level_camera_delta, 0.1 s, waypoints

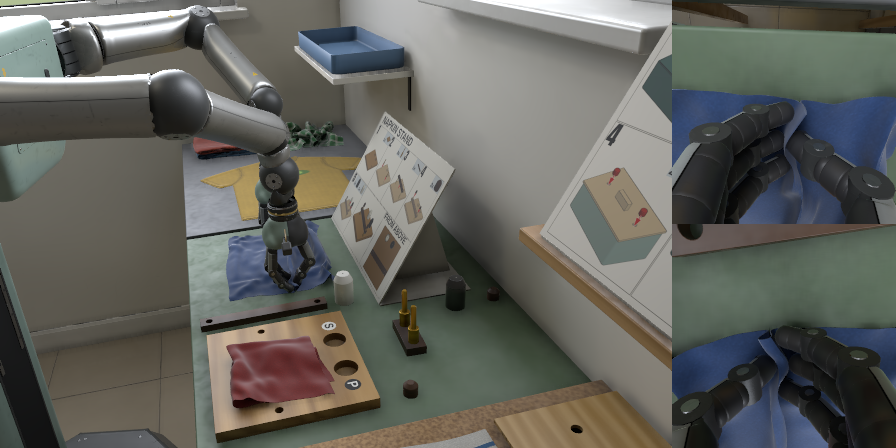R -132 644 1095, 0 100 0, -98 0 -20, 8, tips 0 -15 145, 23 3 147, 0 11 147, -23 1 147. L -173 644 1321, 0 100 0, 98 0 20, 0, tips 0 11 145, 23 -2 147, 0 -7 147, -23 -1 147. Base. Camera 662, -2 43 90, 100 6 0

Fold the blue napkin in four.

R499504499500500500493t500505498i500499499m500496499r500497499 L500504501500500500499t500494498i500501499m500504499r500503499 B500501500
